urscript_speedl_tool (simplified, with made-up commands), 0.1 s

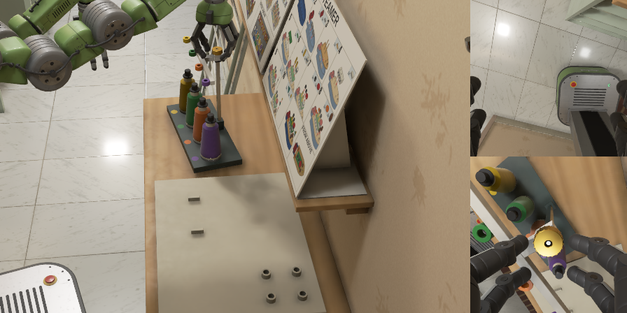R -41 860 1564, 0 100 0, 97 0 -26, 38, tips 19 -27 147, 18 27 146, -18 27 147, -18 -27 147. L -423 1017 1823, 0 100 0, 38 0 -92, 126, tips 18 74 147, 18 -74 147, -18 -74 147, -18 74 147. Base. Camera 1144, 1 61 79, 100 -1 0

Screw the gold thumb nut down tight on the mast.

right: speedl(in_tool([-0.003, 0.003, -0.002, 0.00, 0.00, 0.00]), a=5)
right: rq_move(214)
right: set_thumb([0.000, 0.053, 0.000])
right: set_index([0.000, -0.051, 0.000])
right: set_middle([0.000, -0.052, 0.000])
right: set_ring([0.000, 0.052, 0.000])
left: speedl(in_tool([0.000, 0.000, 0.000, 0.00, 0.00, 0.00]), a=5)
left: rq_move(0)
left: set_thumb([0.000, 0.000, 0.000])
left: set_index([0.000, 0.000, 0.000])
left: set_middle([0.000, 0.000, 0.000])
left: set_ring([0.000, 0.000, 0.000])
set_base([0.000, 0.000, 0.00])
